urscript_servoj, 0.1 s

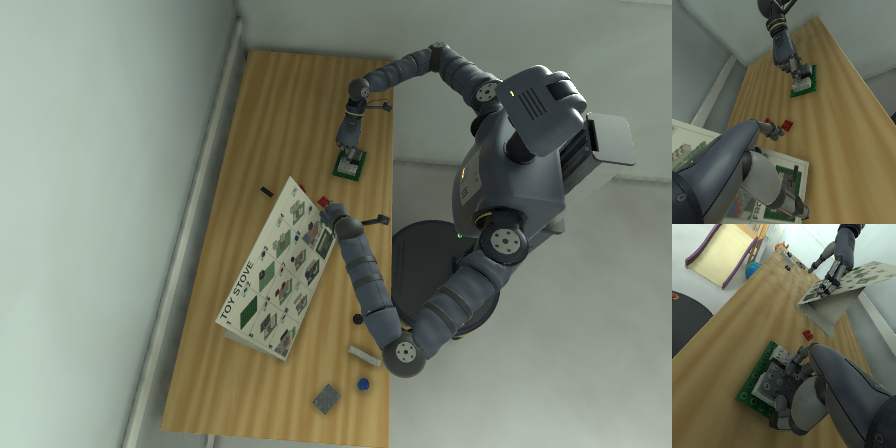R joints 49 61 -58 108 98 -64 -48, 453 -208 31, 0 1 -100, 12 99 1, 20, tips 16 23 106, 17 70 107, 6 45 63, -10 43 56, -22 42 51. L joints 81 56 -86 120 85 -53 -2, 454 116 102, 0 0 -100, -42 91 0, 96, tips 15 12 123, 24 -105 124, 6 -106 125, -10 -40 66, -22 -39 60. Torso joints 552. Base. Camera 429 631 1186, 3 -43 -90, -99 -14 4
servoj([0.8606, 1.0637, -1.0119, 1.8803, 1.7073, -1.1220, -0.8355]) # right
rq_move(202) # right
set_thumb([0.016, 0.023, 0.106]) # right
set_index([0.017, 0.070, 0.107]) # right
set_middle([0.006, 0.045, 0.063]) # right
set_ring([-0.010, 0.043, 0.056]) # right
set_little([-0.022, 0.042, 0.051]) # right
servoj([1.4119, 0.9698, -1.4962, 2.0903, 1.4832, -0.9243, -0.0315]) # left
rq_move(0) # left
set_thumb([0.015, 0.012, 0.123]) # left
set_index([0.024, -0.105, 0.124]) # left
set_middle([0.006, -0.106, 0.125]) # left
set_ring([-0.010, -0.040, 0.066]) # left
set_little([-0.022, -0.039, 0.060]) # left
set_torso([0.552])
set_base([0.000, 0.000, 0.0000])

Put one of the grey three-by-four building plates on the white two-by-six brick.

servoj([0.8676, 1.0637, -1.0086, 1.8847, 1.7082, -1.1300, -0.8270]) # right
rq_move(191) # right
set_thumb([0.016, 0.019, 0.106]) # right
set_index([0.016, 0.073, 0.107]) # right
set_ring([-0.010, 0.044, 0.055]) # right
set_little([-0.021, 0.041, 0.052]) # right
set_index([0.024, -0.106, 0.124]) # left
set_little([-0.021, -0.039, 0.060]) # left
set_base([0.000, 0.000, -0.0001])
